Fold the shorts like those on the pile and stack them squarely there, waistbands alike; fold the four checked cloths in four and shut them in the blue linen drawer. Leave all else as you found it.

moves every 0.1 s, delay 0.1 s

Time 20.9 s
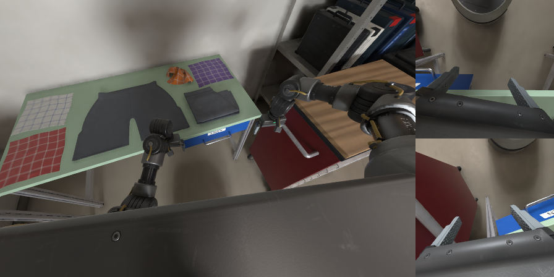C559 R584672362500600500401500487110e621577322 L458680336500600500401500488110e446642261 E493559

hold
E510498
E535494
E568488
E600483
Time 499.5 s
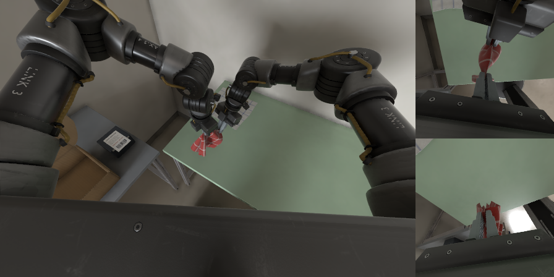C558 R518646351469593482563506423009e586558329 L502630339509598516564507423003e443533335 E503558

hold
hold
hold
hold
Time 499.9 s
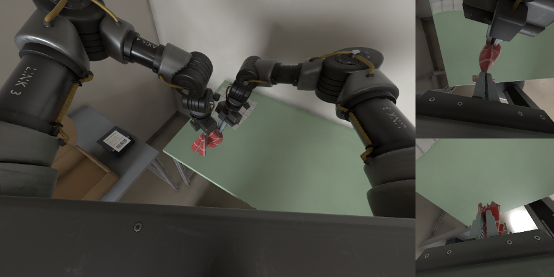C558 R518645352469594483563507422009e586557329 L502630339509598516563507423003e443533335 E503558

hold
hold
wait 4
B498500500
B493500500
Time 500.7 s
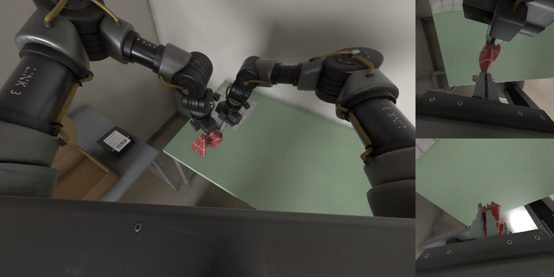C558 R518646352469594483563507422009e586557329 L502630339509598516563507423003e443533335 E503558

R500500499 B486500499
B478500500
L500498497501500500500 B469500501
B461500501
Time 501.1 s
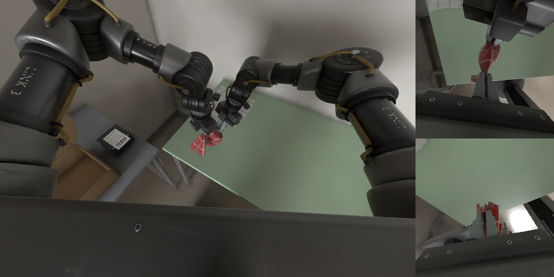C558 R518646351469593483563506422009e586557328 L502631338509598515563506423003e443533334 E503558

B454500500
B449500499
B443500498
B438500497
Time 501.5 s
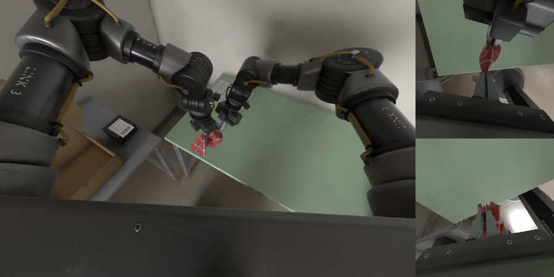C558 R518646351469593483563507422009e586557329 L502630339509598516563507423003e443533335 E503558

B435500497
B432500496
B430500495
B429500495
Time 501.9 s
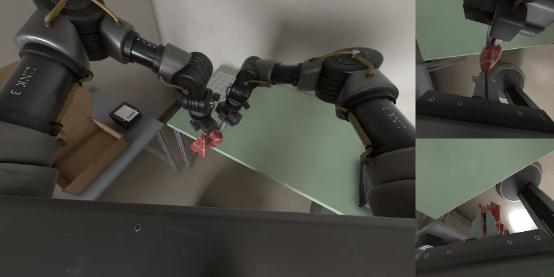C558 R518646352469593483563507422009e586557329 L502630339509598516563507423003e443533335 E503558

B428500495
B429500495
B432500494
B434500494
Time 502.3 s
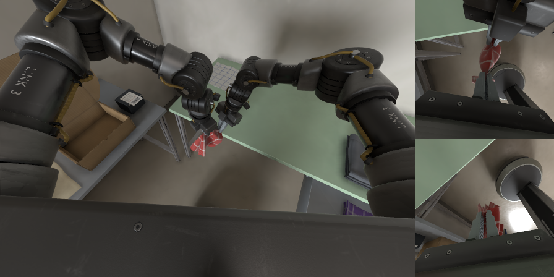C558 R518646352469594483563507422009e586557329 L502630339509598516563507423003e443533336 E503558

B437500495
B443500496
B448500495
B454500495
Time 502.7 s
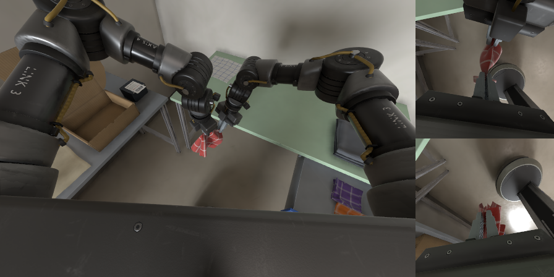C558 R518646352469594483563507422009e586557329 L502630339509598516563507423003e443533336 E503558

B461500497
B468500497
B477500498
B484500499
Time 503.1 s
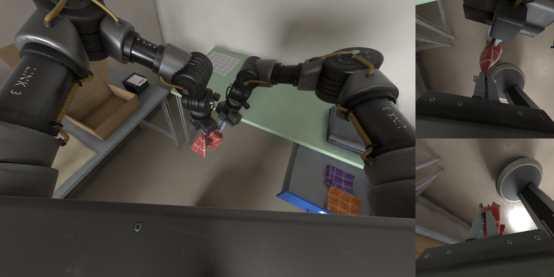C558 R518645352469594483563507422009e586557330 L502630339509598517563507423003e443533336 E503558

B492500499
B499500496
B505499489
B510499480
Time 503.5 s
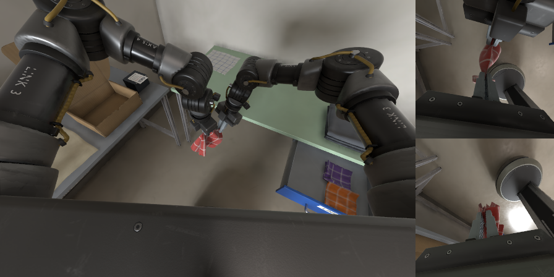C558 R518645352469594483563507422009e586557330 L502630339509598516563507423003e443533336 E503558

B515499471
B519499463
R502500501 L502500501 B522499456
B526498448
